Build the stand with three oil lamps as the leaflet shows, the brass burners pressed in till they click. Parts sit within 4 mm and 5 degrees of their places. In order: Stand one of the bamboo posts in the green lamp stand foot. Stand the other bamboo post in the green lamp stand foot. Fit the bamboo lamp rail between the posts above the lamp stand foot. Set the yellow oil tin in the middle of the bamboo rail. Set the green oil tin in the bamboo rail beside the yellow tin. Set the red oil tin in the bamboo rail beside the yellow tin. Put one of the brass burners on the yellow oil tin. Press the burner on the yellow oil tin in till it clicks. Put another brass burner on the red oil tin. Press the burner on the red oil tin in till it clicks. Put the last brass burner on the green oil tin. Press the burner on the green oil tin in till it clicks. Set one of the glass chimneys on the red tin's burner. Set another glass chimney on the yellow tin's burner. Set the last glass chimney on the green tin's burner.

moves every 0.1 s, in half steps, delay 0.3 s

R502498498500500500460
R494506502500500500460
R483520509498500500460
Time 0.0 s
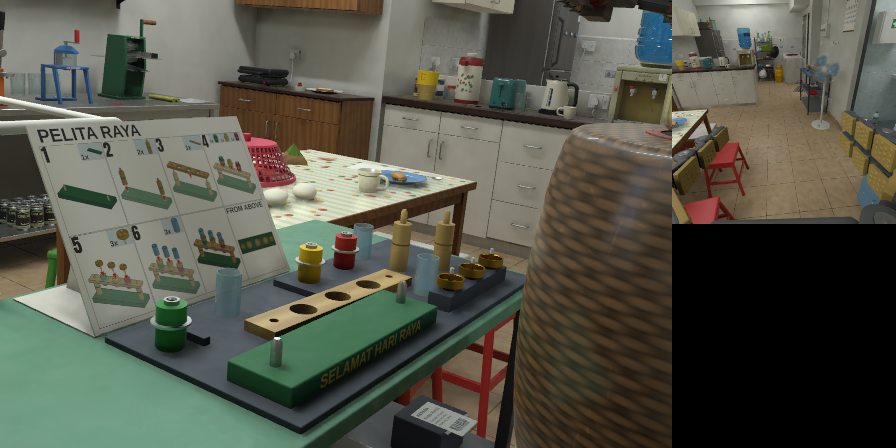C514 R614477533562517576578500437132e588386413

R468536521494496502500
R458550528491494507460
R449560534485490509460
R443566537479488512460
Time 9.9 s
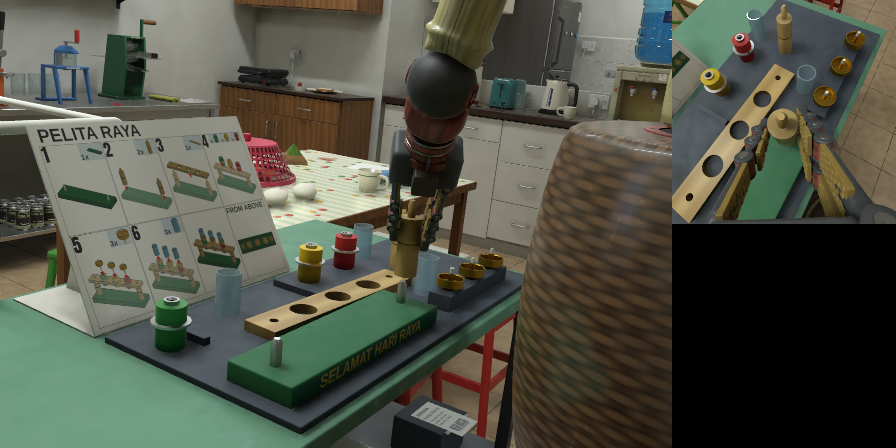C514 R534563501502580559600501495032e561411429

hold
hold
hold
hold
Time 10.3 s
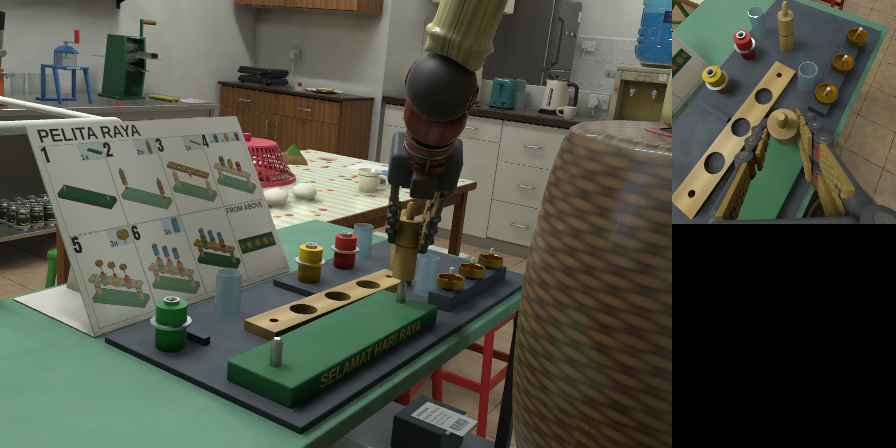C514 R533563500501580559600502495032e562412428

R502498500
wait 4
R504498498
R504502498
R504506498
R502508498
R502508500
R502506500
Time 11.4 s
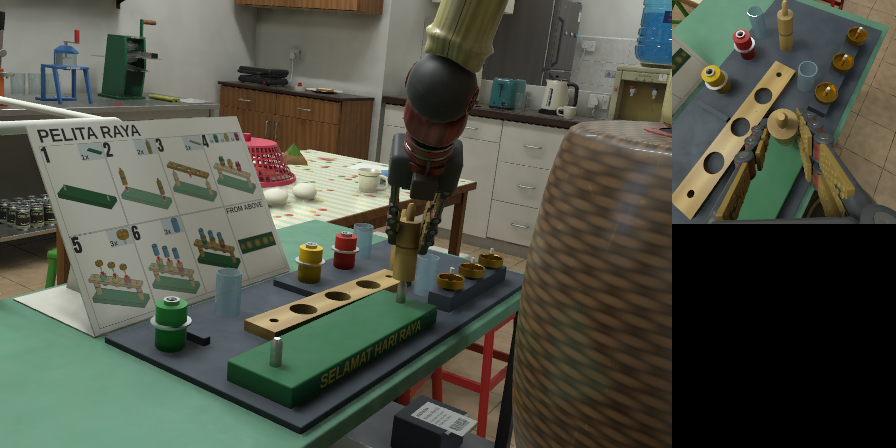C514 R534564500501580559600502495032e561413429

R502506500
R502508498
R502508498
R502508500
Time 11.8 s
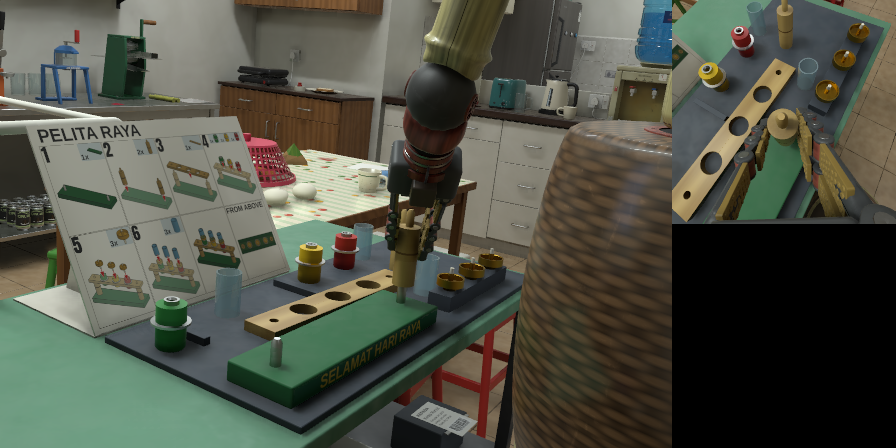C514 R534567500501580559600502495032e560414430

R502506500
R502506500
R502508498
R502508498
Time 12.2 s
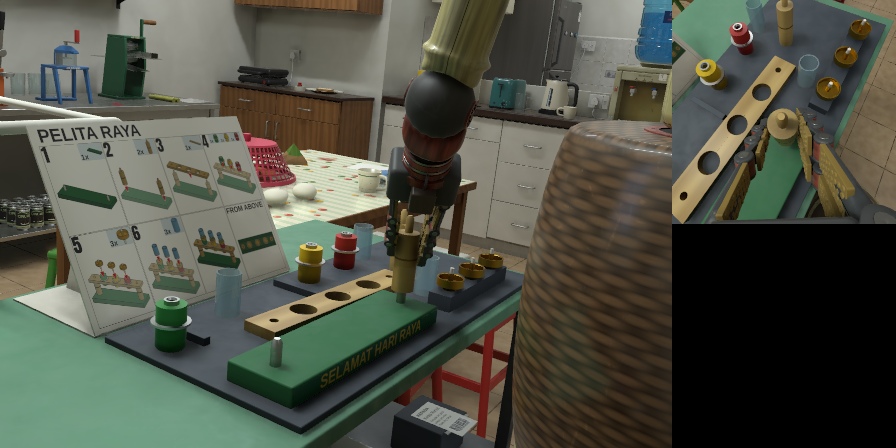C514 R534569500501580559600502495032e559416431

R502508500
R502508500
R504508500
R502506500
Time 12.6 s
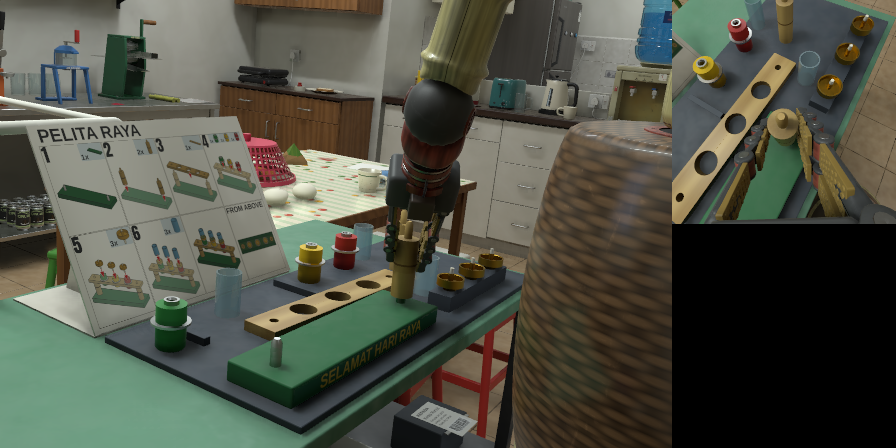C514 R533571500501580559600502495032e558418432

R502506500
R502504498
R504502498
hold
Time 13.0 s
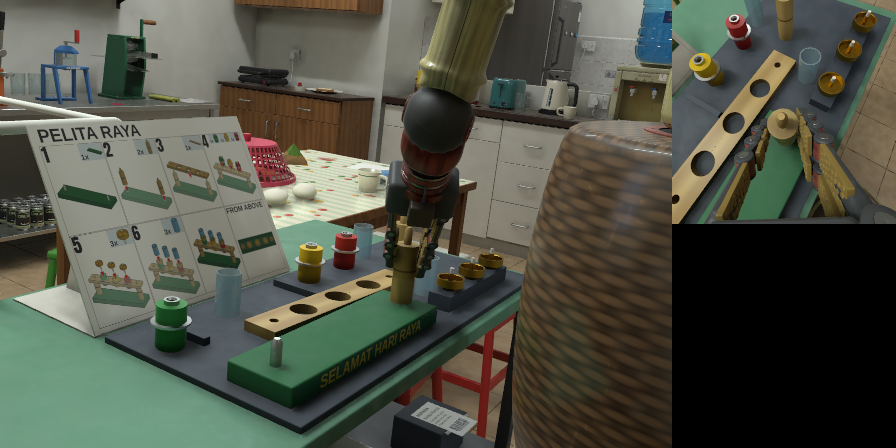C514 R534573500501581559600502495032e557419433

R502498500
hold
hold
hold
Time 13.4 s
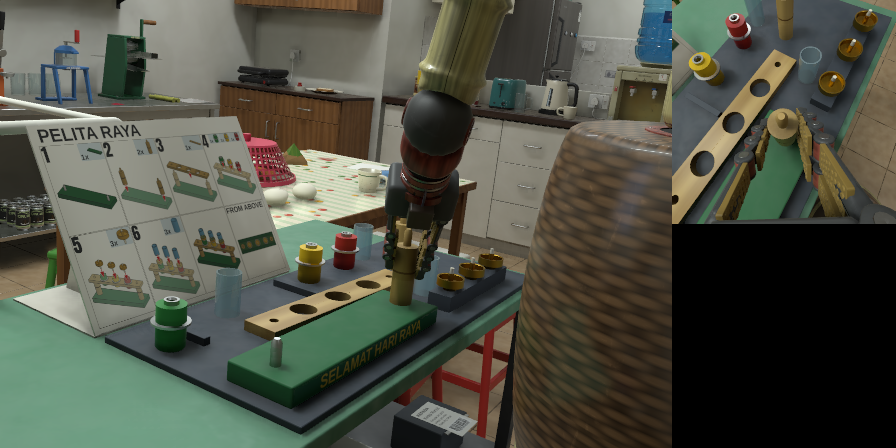C514 R534574500501580559600502495032e557419434

hold
hold
R502498500500500500526
R504498498
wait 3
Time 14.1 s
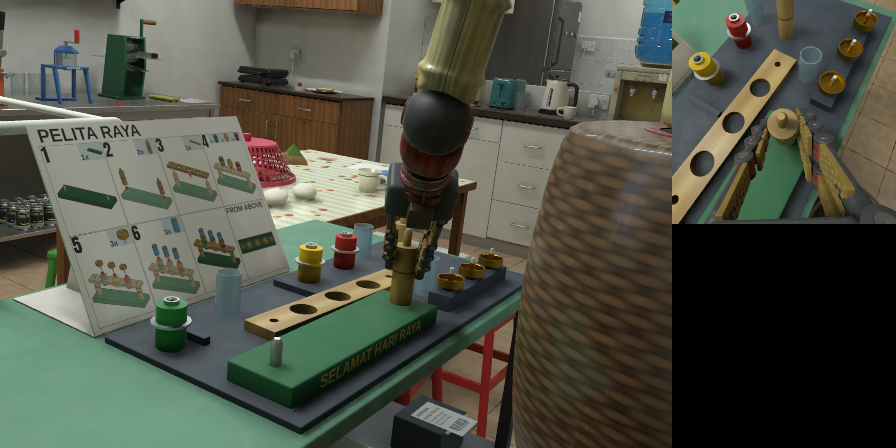C514 R534574500501580559600502495032e557419434

hold
hold
hold
R502496500
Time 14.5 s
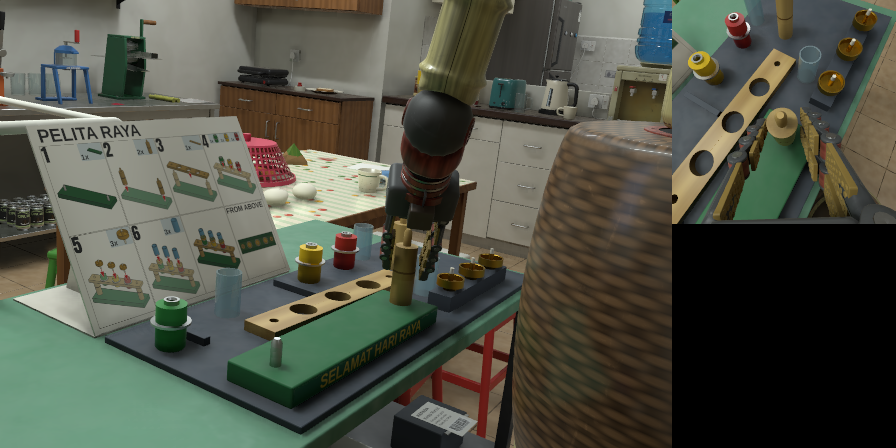C514 R534574500501580559600502495050e557419433

R502488500
R502478500
R502470504
R503468510
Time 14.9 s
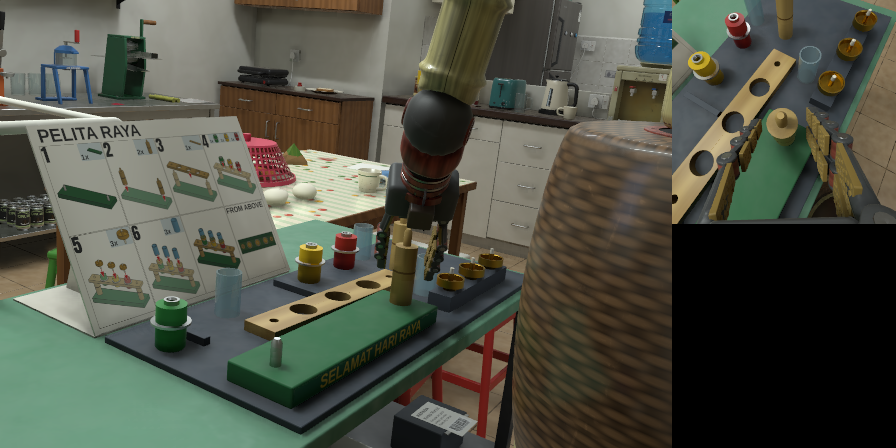C514 R534574500501580559600502495058e557419434

R502468528
R506472548
R508478574500502500500
R510484590500504498500
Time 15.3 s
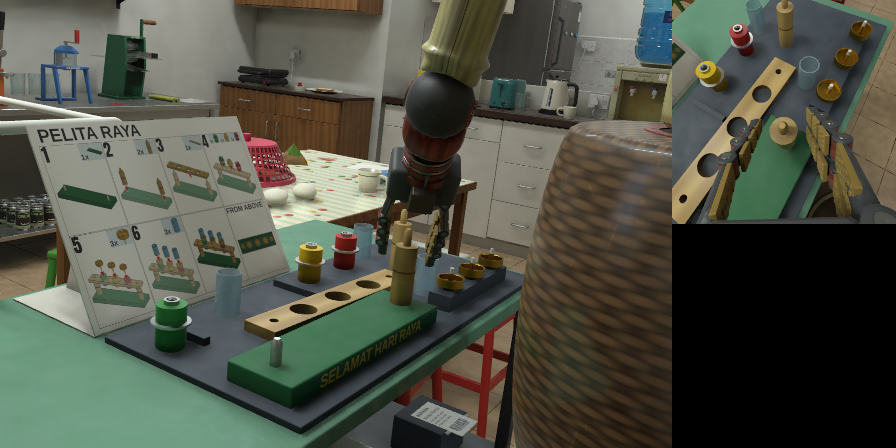C514 R534567502501580559600502496058e559414433

R510488597500504498500
R510486599500504500500
R512486597502504500500
R512486595502504500500
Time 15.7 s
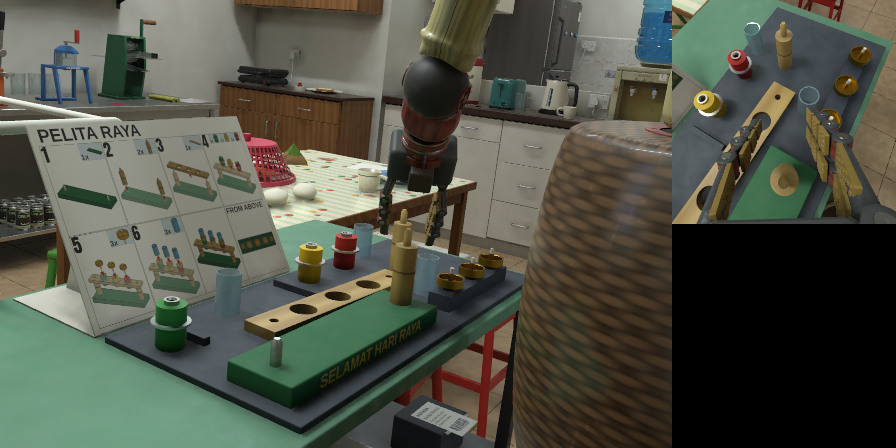C514 R535564518503581559600501494058e559413440

R510486593502504500500
R508486596502504500500
R507488588
R508488576502502498500
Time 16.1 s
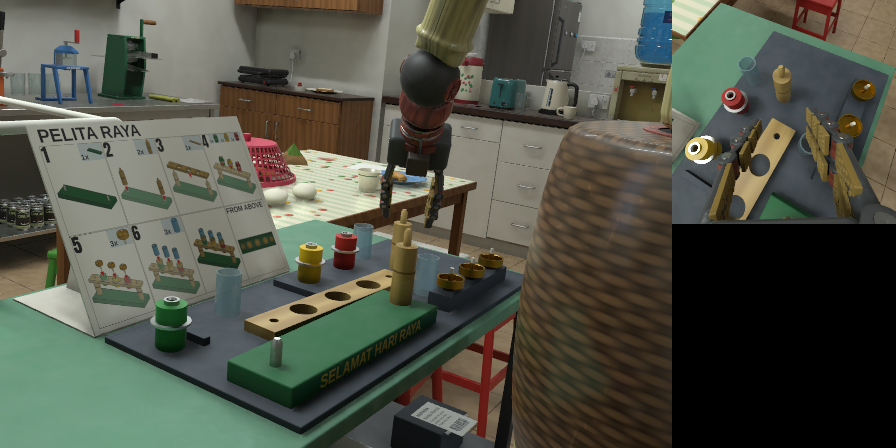C514 R537562542505581559600501491058e560415455

R507488556502502498500
R503490540
R502492522
R501494512
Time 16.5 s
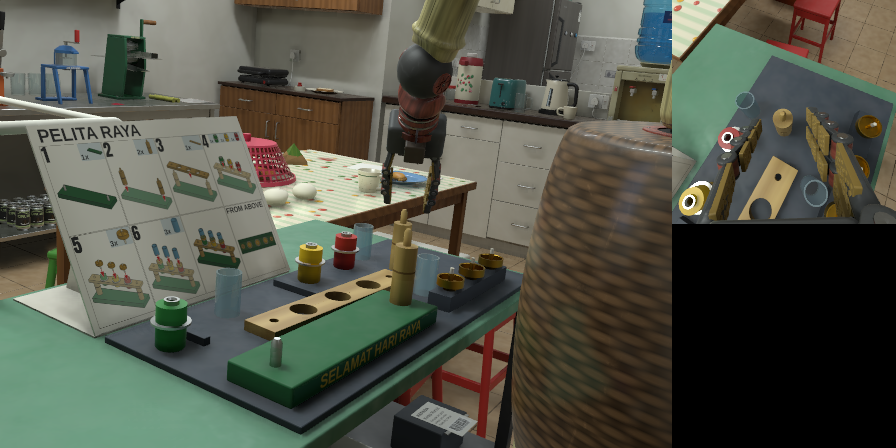C514 R539561559507580559599500489058e559416465

R502496504
hold
hold
hold
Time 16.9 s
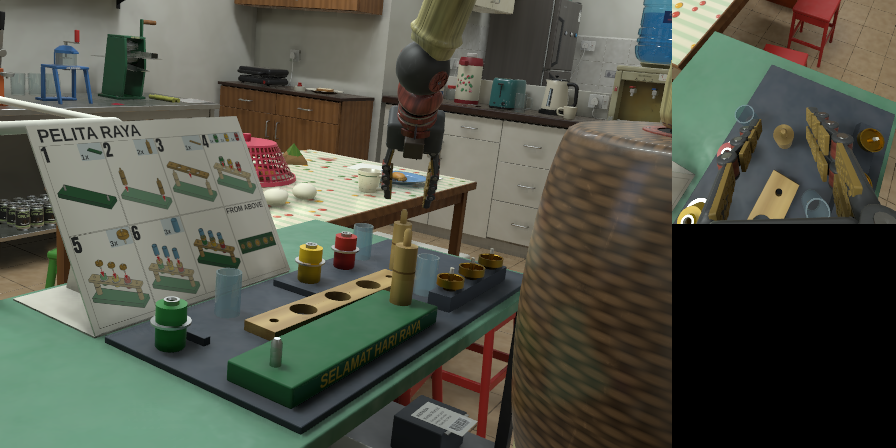C514 R539560563507580559599500489058e559417468

hold
hold
R499494494
hold
R499496494
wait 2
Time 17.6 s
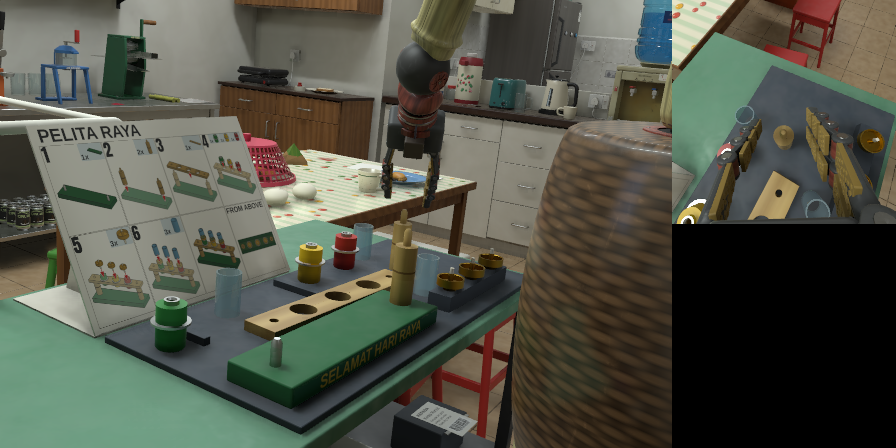C514 R539560562507580559599500489058e559417468

R500516498
R498538498500500502500
R498558496
R498562498
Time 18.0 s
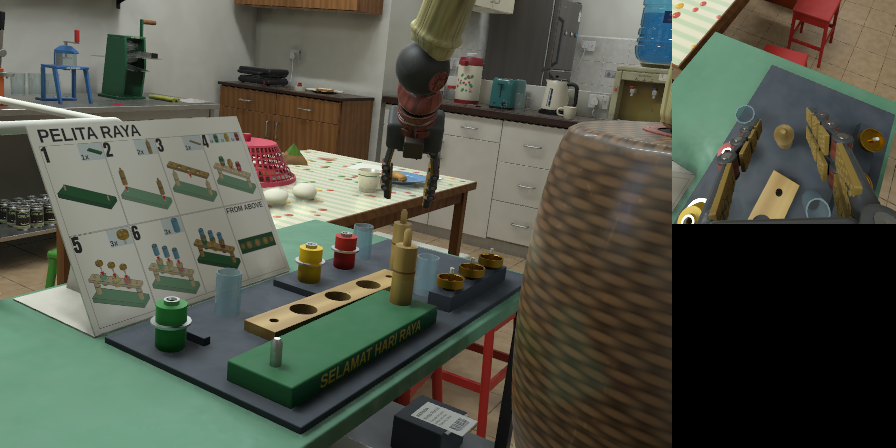C514 R539561562507580559599500489058e559418468

R500560496
R502550496
R502534496
R502522496
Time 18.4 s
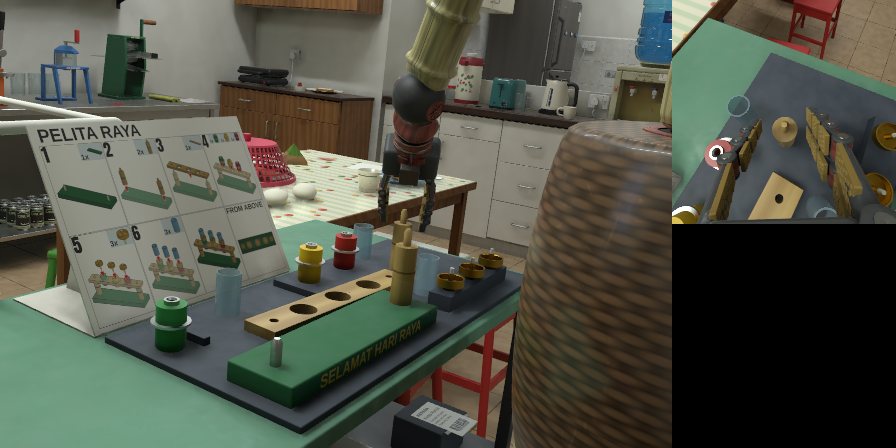C514 R538575563506581559599500489058e558430470

R500506498
hold
R500496498
hold
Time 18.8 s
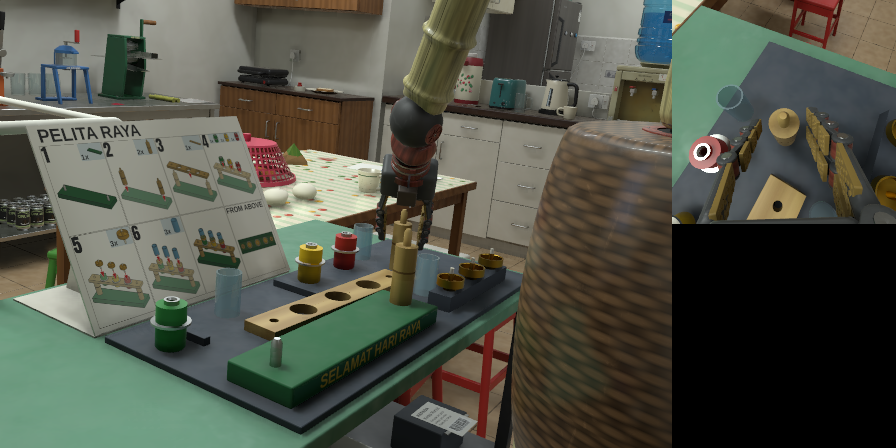C514 R539581562506580559599500489058e558435471

R502496498500500500467
hold
R500496496
R500496496
hold
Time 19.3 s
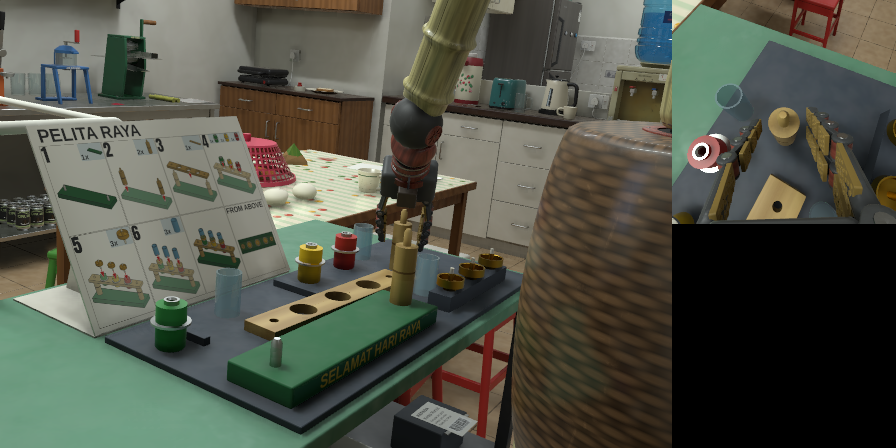C514 R539581563506580559599501489058e558435471

hold
hold
hold
hold
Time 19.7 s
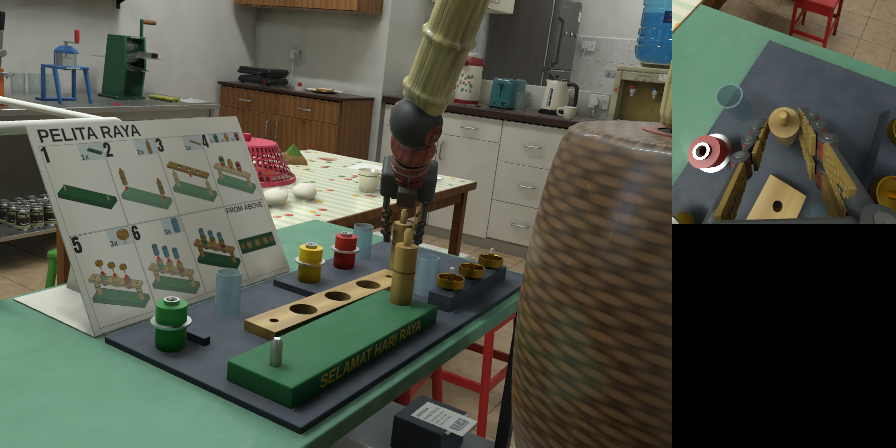C514 R539581562506580559599501489033e558435471

hold
R502494498500500500490
R502482498
R500466496
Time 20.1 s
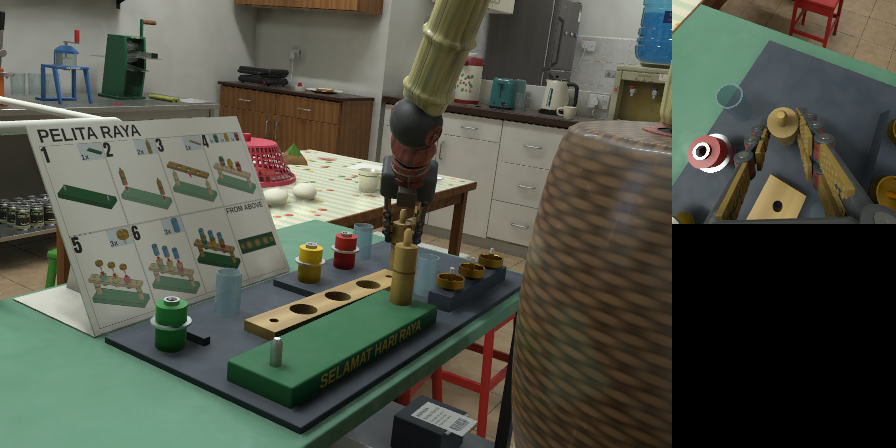C514 R539581562506580559599501489032e558435471

R497446486
R492430475
R484426449500496500500
R474434426500492500500
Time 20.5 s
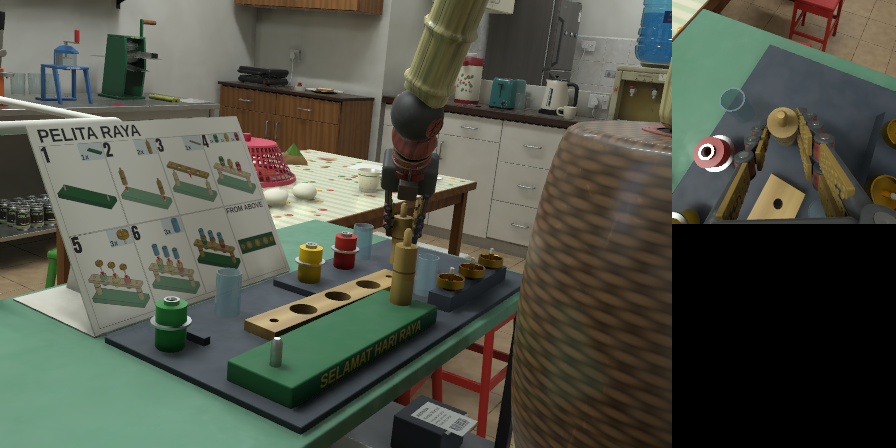C514 R538575562506580559599501489032e558430470

R468454408500488498500
R465468401500484498500
R463480399500482500500
R463486399500482500500
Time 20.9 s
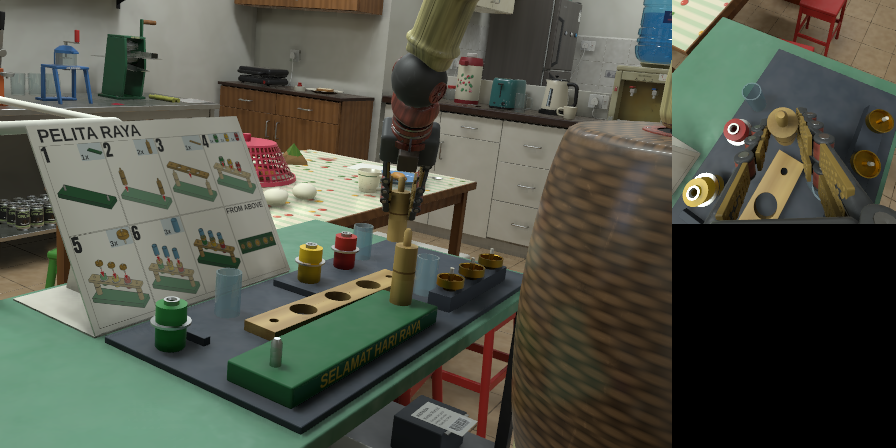C514 R533562548503580560600501494032e558417458

R463490397498480500500
R463490395498480500500
R463490395500480500500
R463492397500480500500
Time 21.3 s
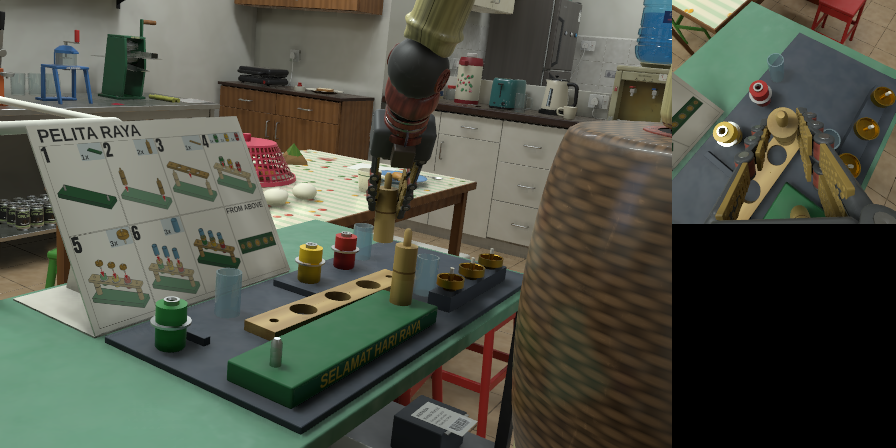C514 R525559527495580560600500507032e559412444

R461492397498480500500
R463490397498480500500
R463490397498480500500
R463490397498480502500
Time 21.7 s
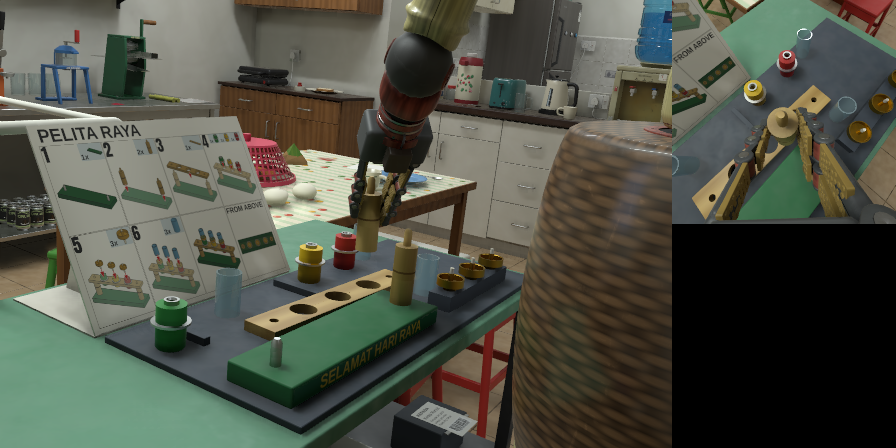C514 R517557506487580559598500521032e559408430

R463490399498480502500
R465490399498478500500
R465490399498478500500
R463490399498480500500
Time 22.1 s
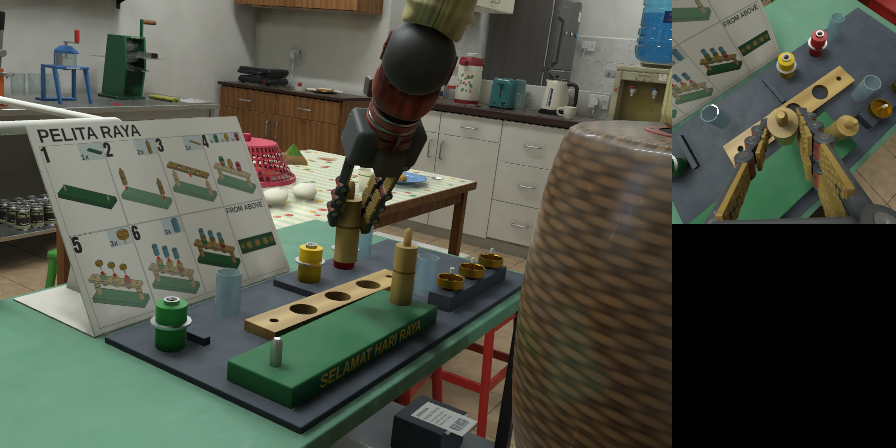C514 R509555484479580556594500535032e560405419

R463490399498480500500
R463490399498480500500
R463492397498482500500
R463496401498486502500
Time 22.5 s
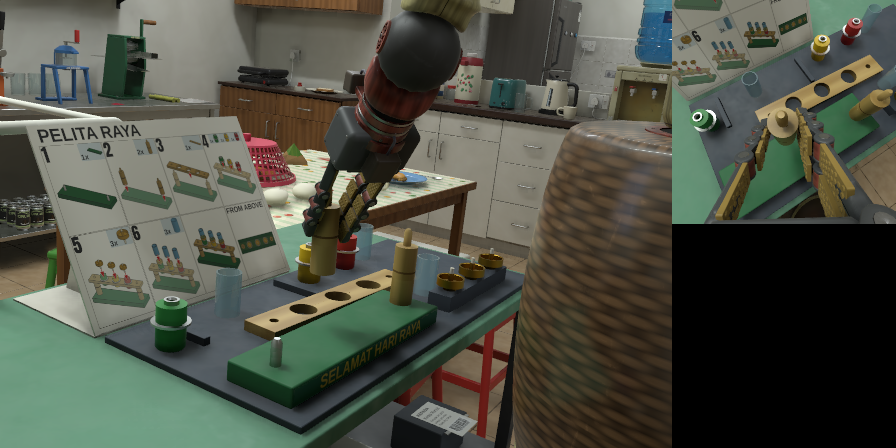C514 R501553463472580553588500548032e559402410

R471508420
R481518441498496500500
R489526465
R496528482
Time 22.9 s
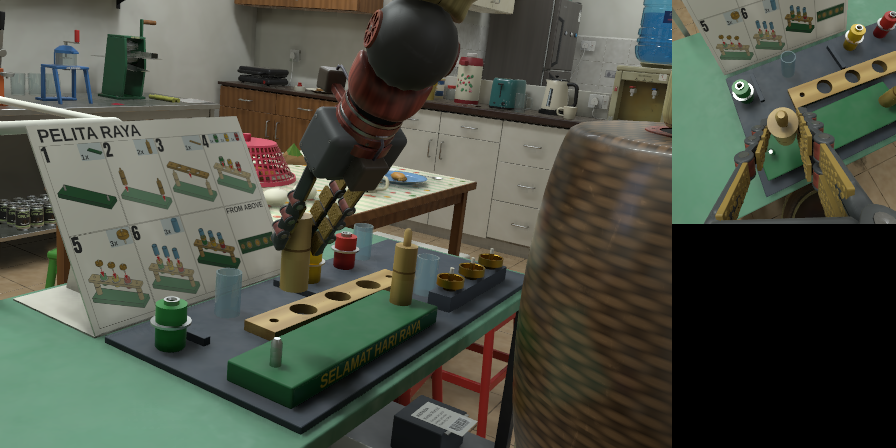C514 R493553443467580550583500556032e555401402

R501524494
R504516498500498502500
R504508500
R502504500
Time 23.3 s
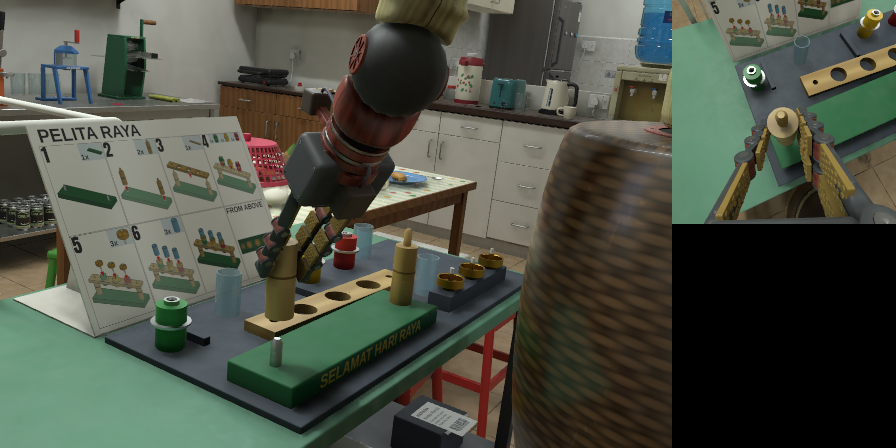C514 R491559438466580549582500557032e551405400

hold
hold
hold
R504496500
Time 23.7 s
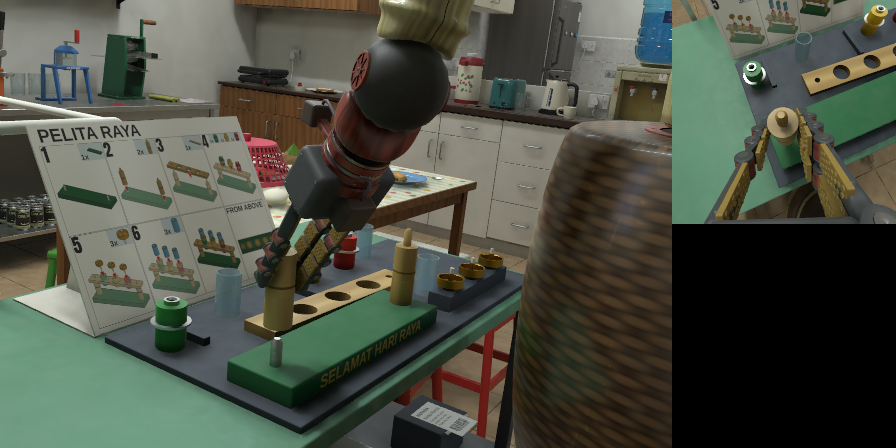C514 R491561438466580549582500557032e551407400

hold
hold
R504498502
R506498503
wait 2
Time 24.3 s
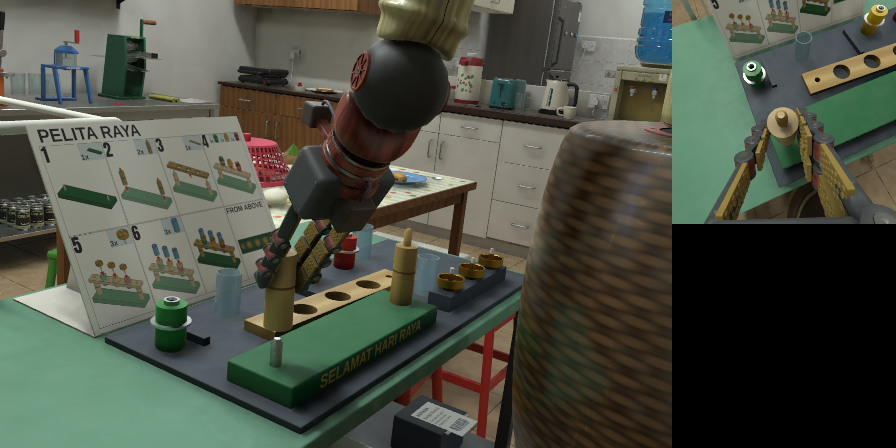C514 R491561438466580549582500557032e551407400

hold
R502498500
R502502500
R502506500e484508503
R502508500498500502500e480508504
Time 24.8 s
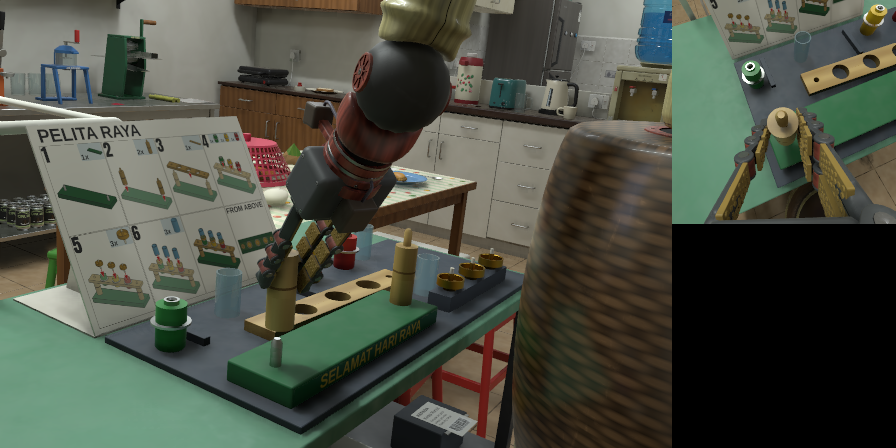C514 R492561438466580549582500557032e551407400

R502508500e480508504
R504508500
R504508500
R504508500
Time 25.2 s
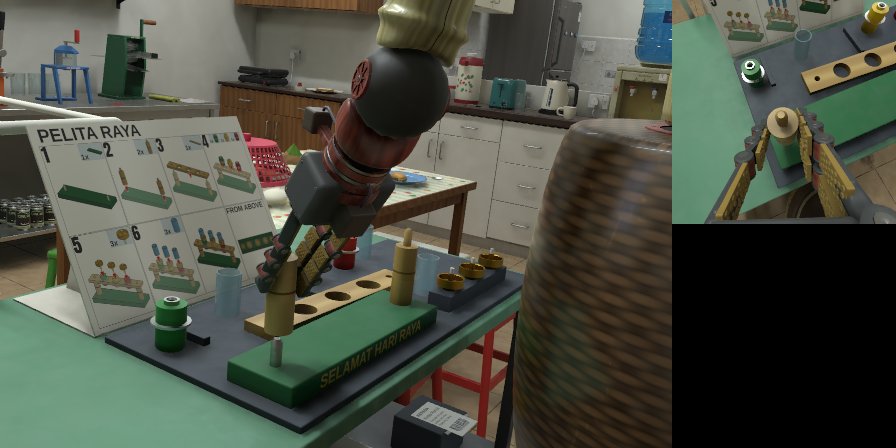C514 R491563438465580549582501557032e548409401

R502506500
R502506500
R502508500
R504508500
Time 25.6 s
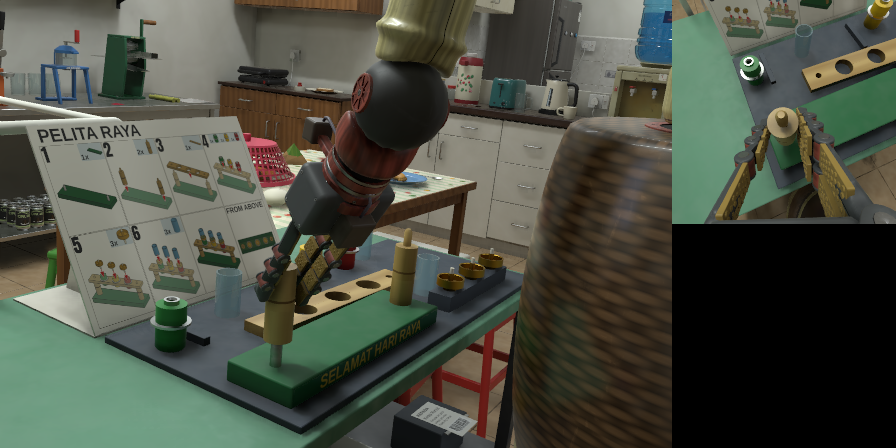C514 R492566438465580548582501557032e547411401

R504506500
R504506500
R502508502
R502508502
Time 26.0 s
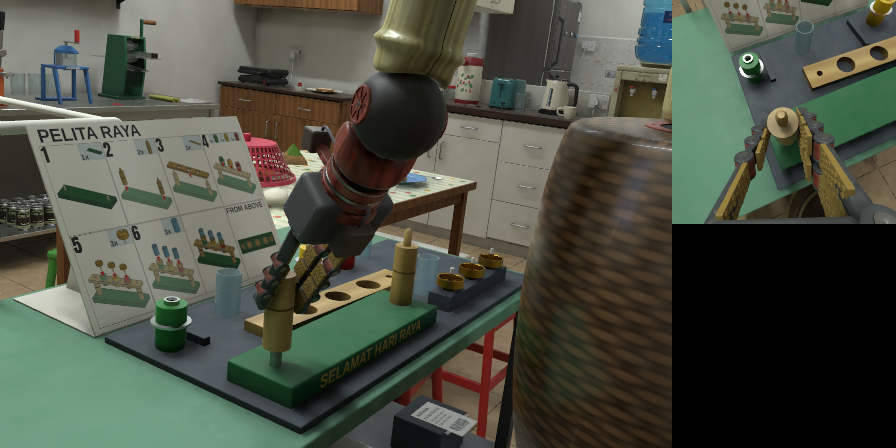C514 R492568438465580548582501557032e546413401

R504508500
R504506500
R502506500
R502508500
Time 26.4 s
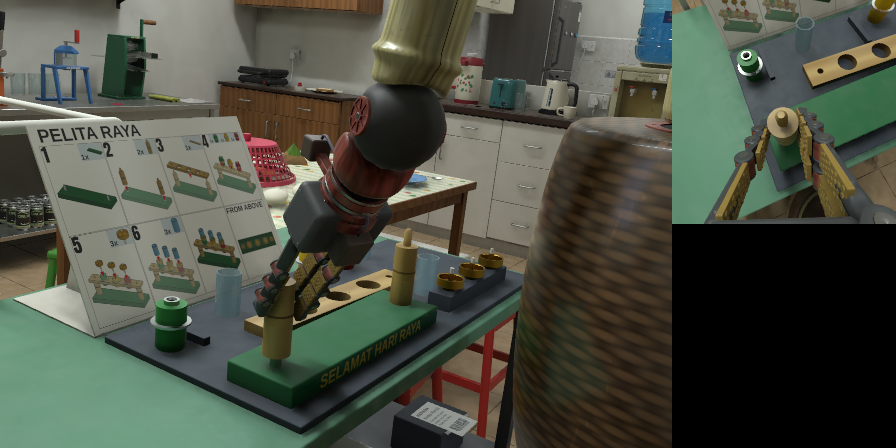C514 R492571438465580548582501557032e545415401

R504508500
R504506500
R504504500
hold
